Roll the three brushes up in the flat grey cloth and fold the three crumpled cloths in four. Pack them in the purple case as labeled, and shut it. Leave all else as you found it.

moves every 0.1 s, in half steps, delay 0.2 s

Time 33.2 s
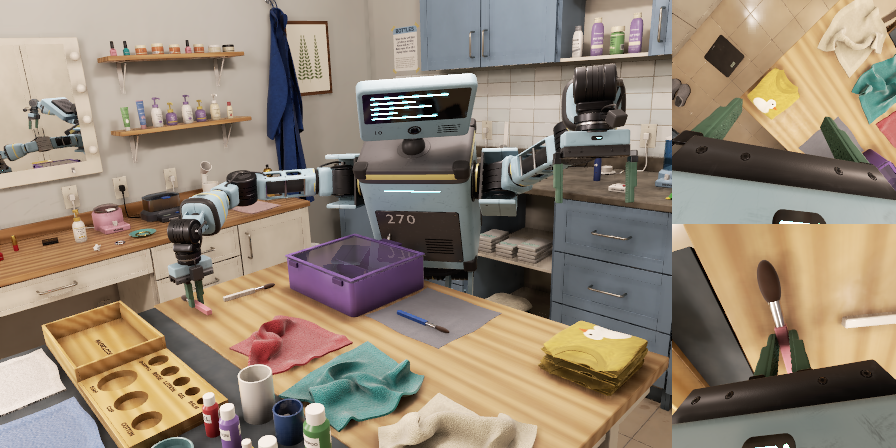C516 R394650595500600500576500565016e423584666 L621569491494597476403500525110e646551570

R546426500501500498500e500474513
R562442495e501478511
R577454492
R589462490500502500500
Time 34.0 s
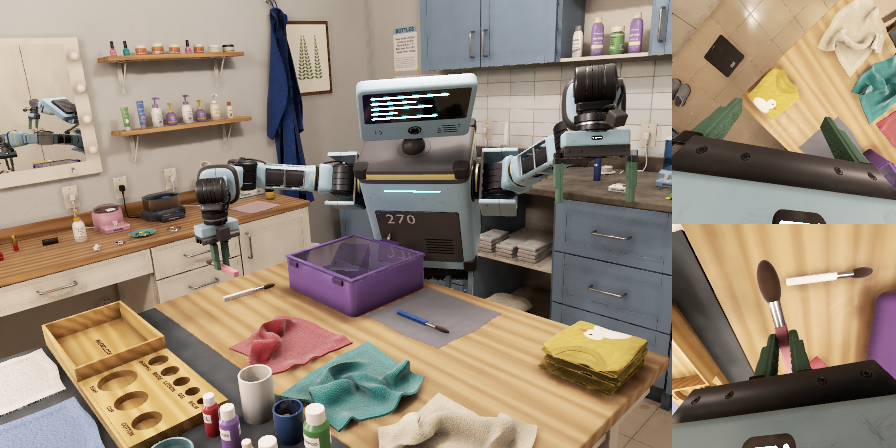C516 R419624593500600500576501564016e423574671 L621569491494597476403500525110e646551570

R595480482501502498500e513474467
R594484479
R594488477
R595492475
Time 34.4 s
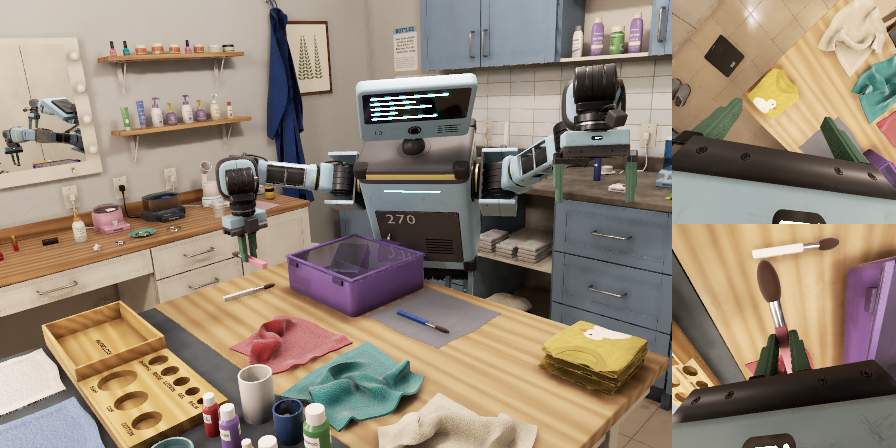C516 R440619590500600500577500564016e425570666 L621569491494597476403500525110e646551570

R596494473
R595496472e528480444
R596498471e534474443
R596500471
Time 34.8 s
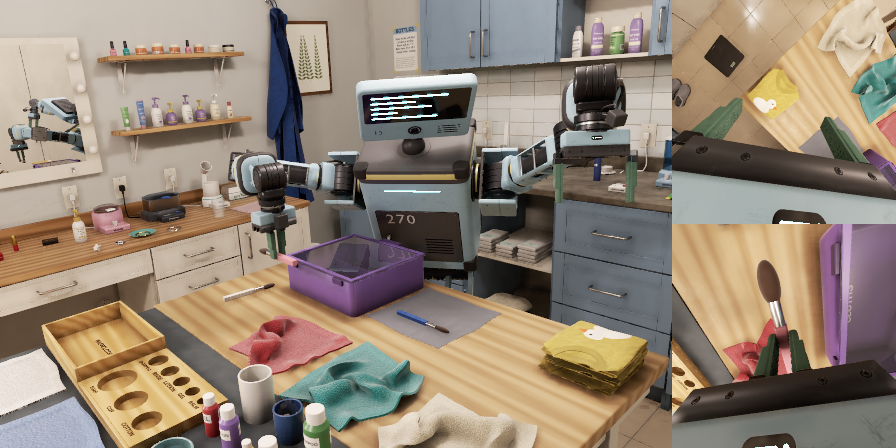C516 R460617584500600500577500564016e429567655 L621569491494597476403500525110e646551570

R595500472
R595500472
R596500471
R594500469
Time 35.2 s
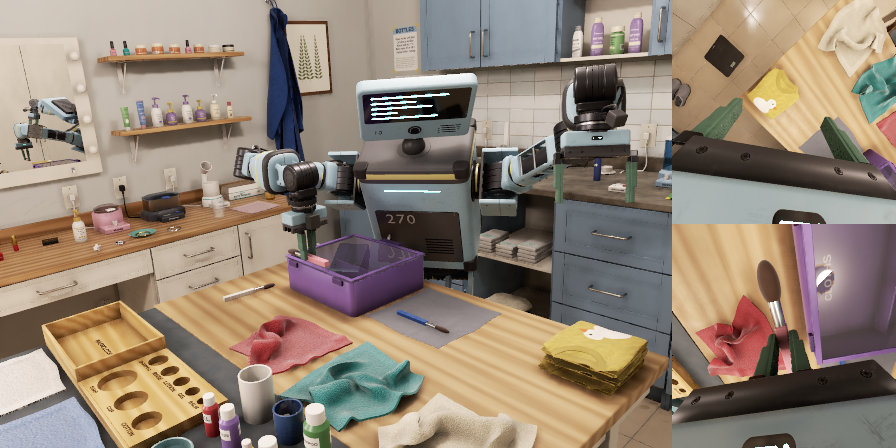C516 R483616577500600500577500564016e440562639 L621569491494597476403500525110e646551570

R593498471e560484442
R595498472
R596498471
R596500471
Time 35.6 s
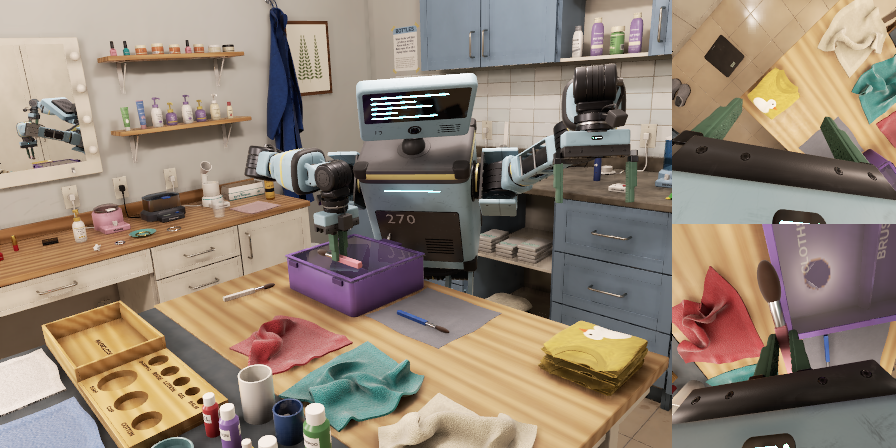C516 R501617572500600500577499564016e449560629 L621569491494597476403500525110e646551570

R593500471
R592504473
R594512474e578502462
R588526477
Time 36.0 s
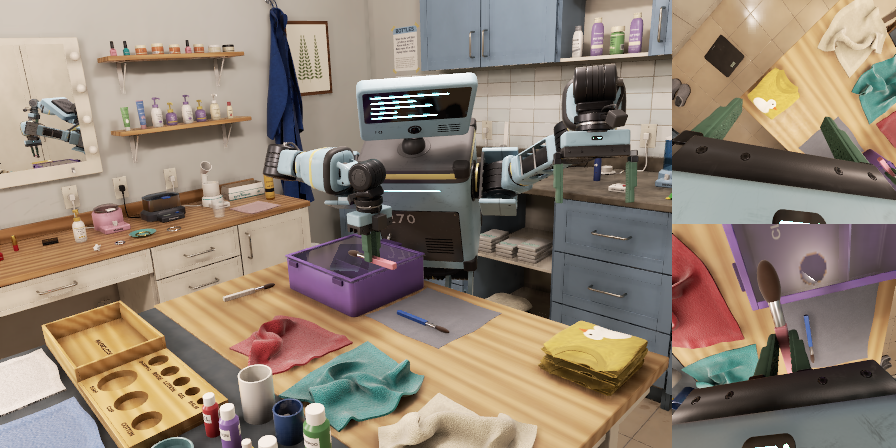C516 R522616565501600500577499564016e464559617 L621569491494597476403500525110e646551570

R584540479
R569556483
R553570488
R529582492
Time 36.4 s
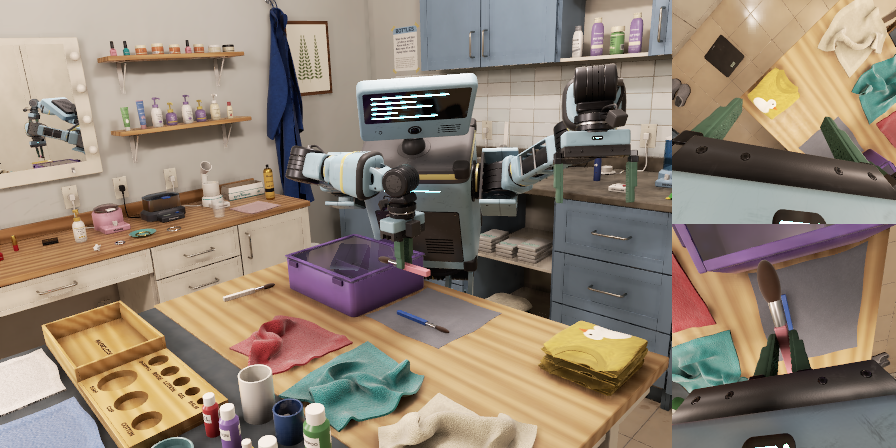C516 R541622560501600500577499564016e481562609 L621569491494597476403500525110e646551570

R512588497
R503576500
R502556501
R499530502
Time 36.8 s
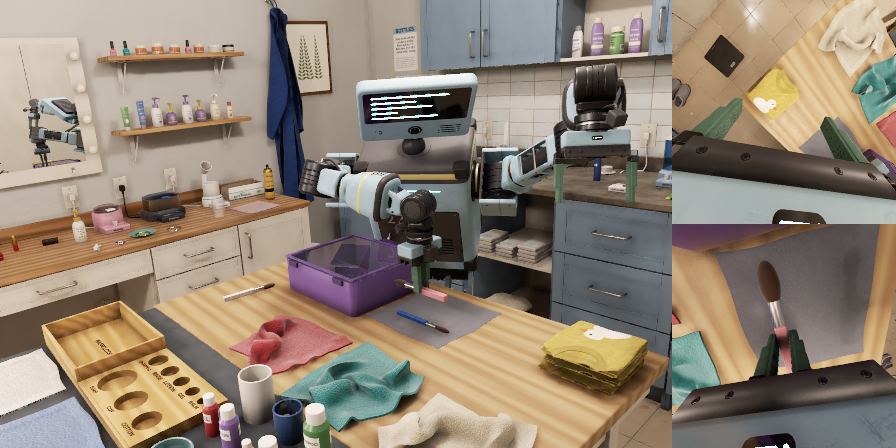C516 R549639558501600500577499564016e488571604 L621569491494597476403500525110e646551570

hold
hold
hold
R500500500
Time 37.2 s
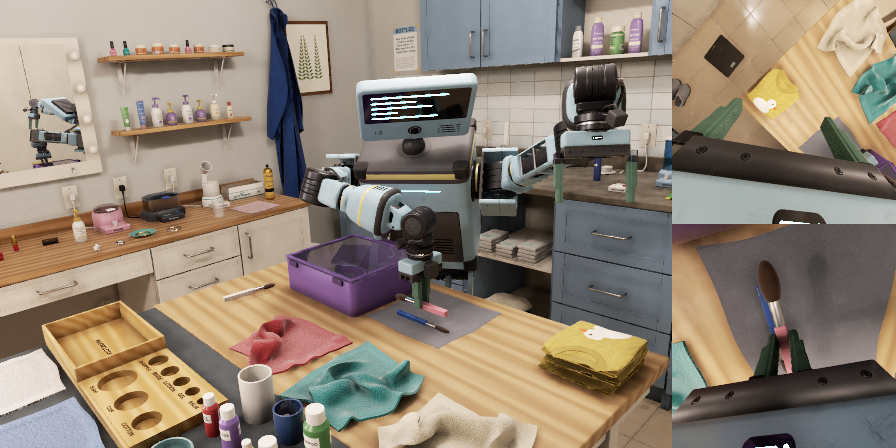C516 R549646558501600500577499564016e488575604 L621569491494597476403500525110e646551570

R500504500
R500506500
R500506500
R500506500
R500506500
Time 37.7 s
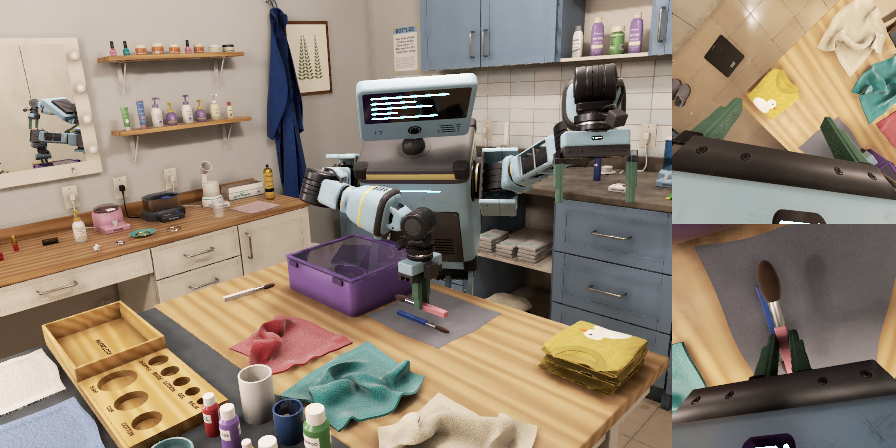C516 R549647558501600500577499564016e488575604 L621569491494597476403500525110e646551570

R500506500
R500506500
R500508500
R500508500
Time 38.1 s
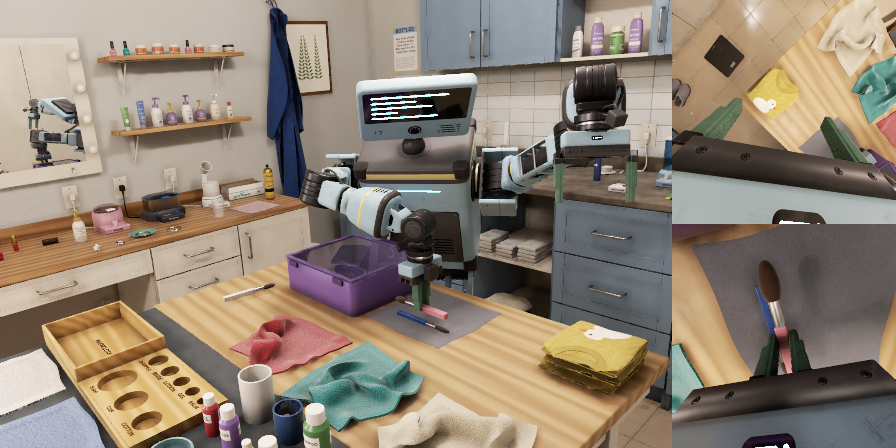C516 R549648558501600500577499564016e488576603 L621569491494597476403500525110e646551570

R500506500
R500506500
R500506500
R500506500
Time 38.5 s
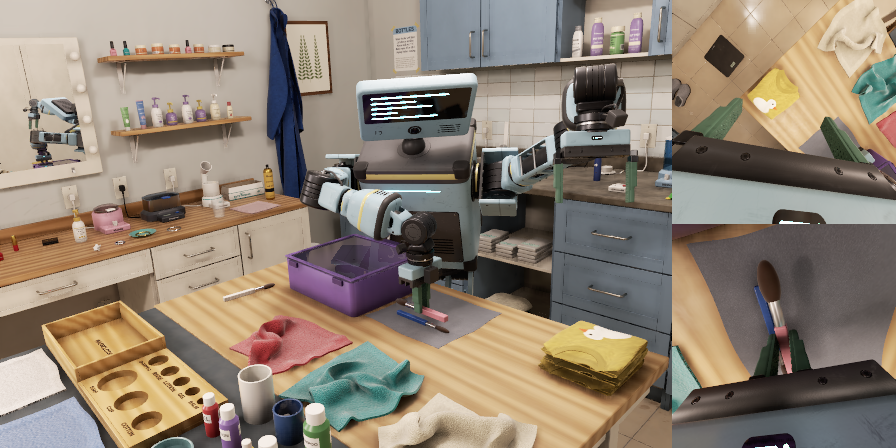C516 R549650558501600500577499564016e488577603 L621569491494597476403500525110e646551570

R501506498
R501506498
R500506500
R502506501
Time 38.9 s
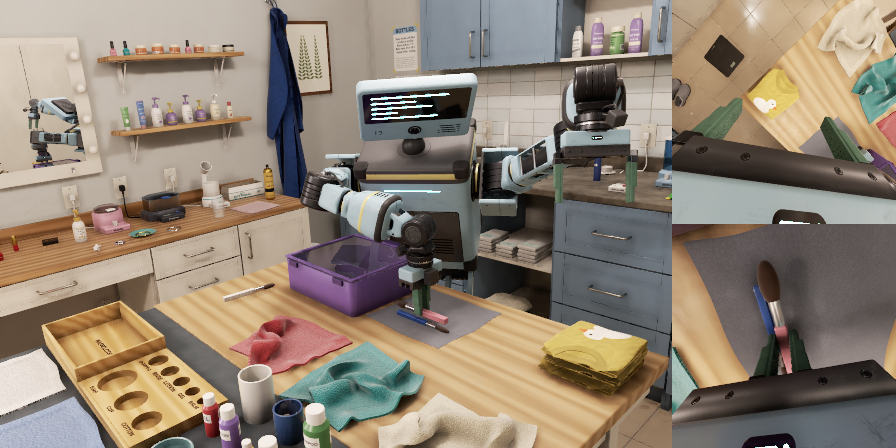C516 R549651558501600500577499564016e488578603 L621569491494597476403500525110e646551570

R502506501
R500508500
R498498499
hold
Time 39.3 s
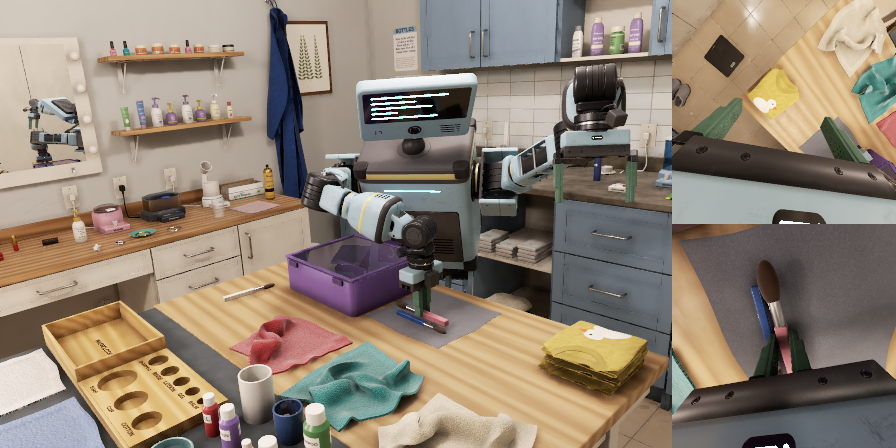C516 R549653558500600500577500564016e489579603 L621569491494597476403500525110e646551570

R500496500
hold
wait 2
R500498500
R500498500500500500510
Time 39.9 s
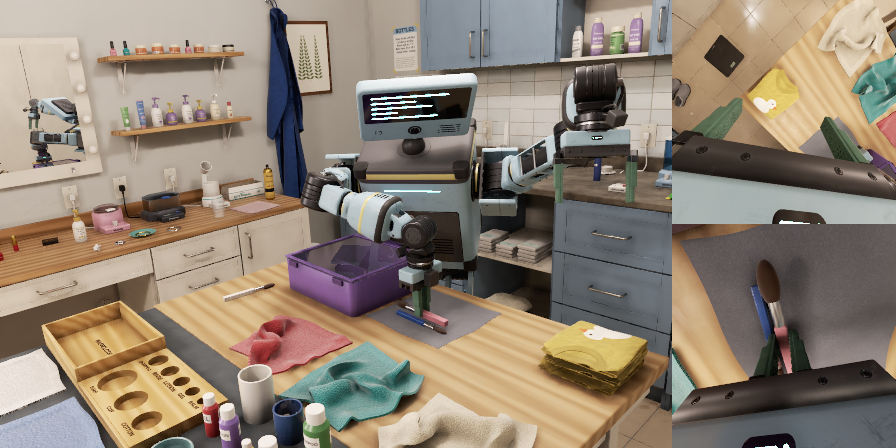C516 R549652558501600500577499564016e488578603 L621569491494597476403500525110e646551570

hold
hold
hold
hold
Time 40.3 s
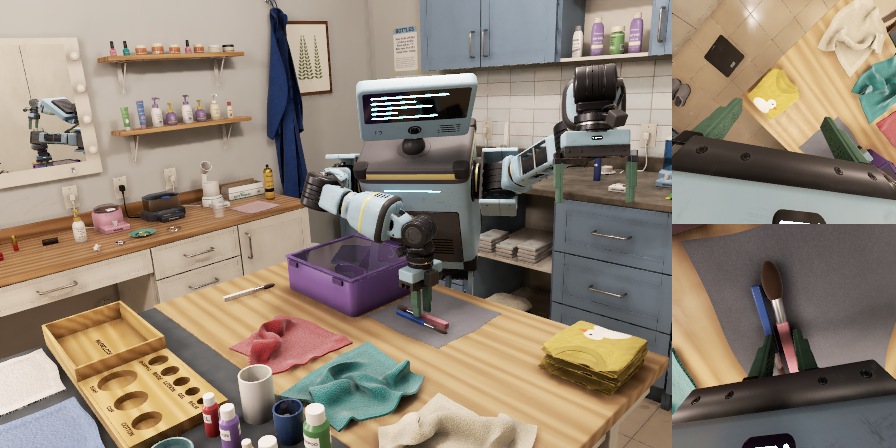C516 R549652558501600500577499564026e488578603 L621569491494597476403500525110e646551570

hold
R500478500
R500452500500500500503
R498426499
R497410500500500503503
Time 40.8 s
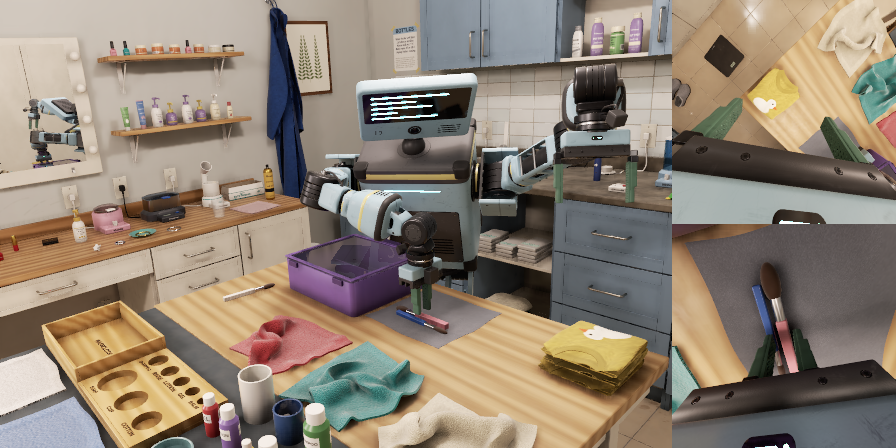C516 R549649558501600500577499564027e488578603 L621569491494597476403500525110e646551570

R490406503
R482414507500498500500
R467430513500492500500
R454446520502484501500
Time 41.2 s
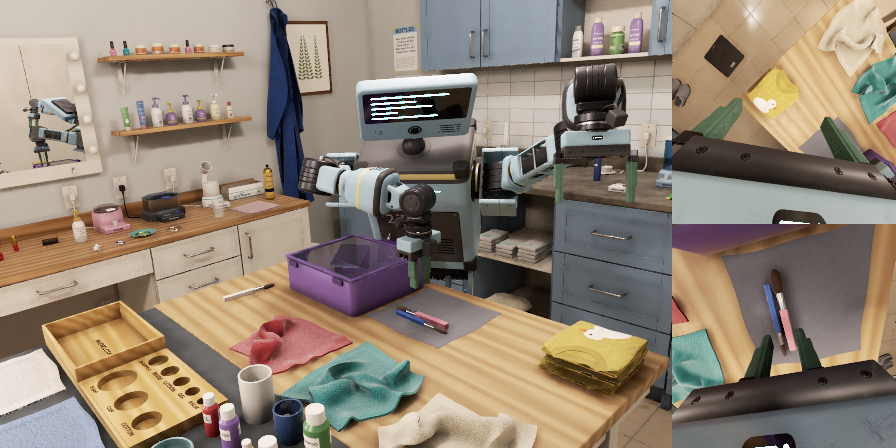C516 R547628559500600500577500564032e486566606 L621569491494597476403500525110e646551570

R438464528500474500500
R423480534500468500503
R414490540500468500500e415492541
R410496541502468501500e416494546
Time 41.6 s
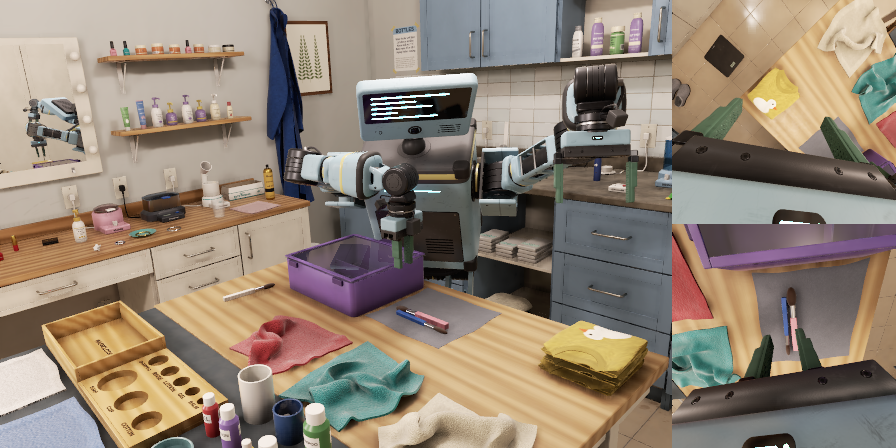C516 R534619565500600499564501577035e473562612 L621569491494597476403500525110e646551570

R406498543502466501500e415502551
R406498543500466500500e417510555
R407498545501466498500e421512560
R409498543503466500500e428510563
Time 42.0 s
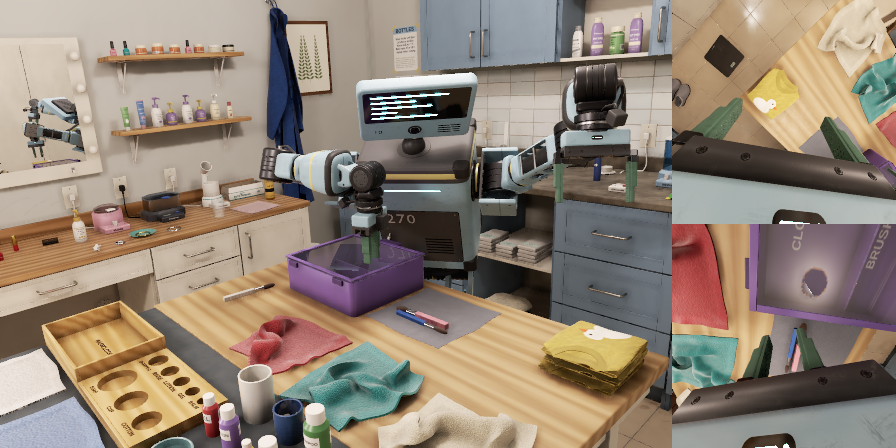C516 R515618574500600499544501590035e454562623 L621569491494597476403500525110e646551570

R407498542502468501500e434512565
R406498543502468501500e438514571
R407498545500466500500
R409498543500466500500
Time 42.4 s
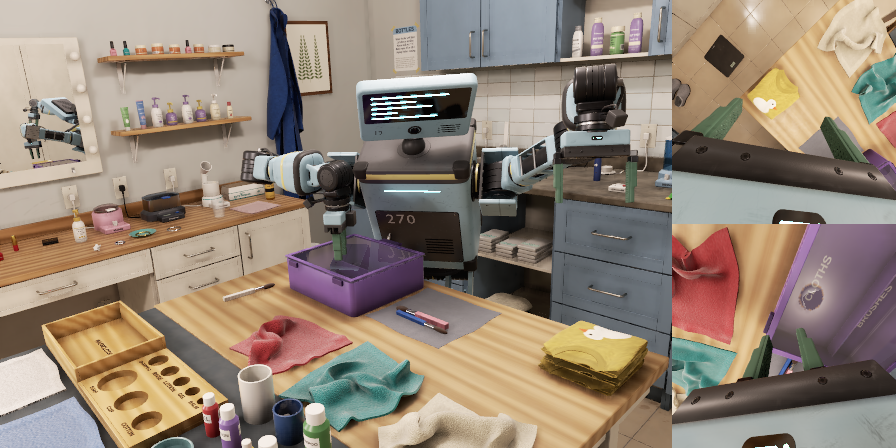C516 R494618583500600500520500598035e439565638 L621569491494597476403500525110e646551570

R409498543500468500500
R409498543502468501500
R407498542502466501500e465514581
R407496542502466501500
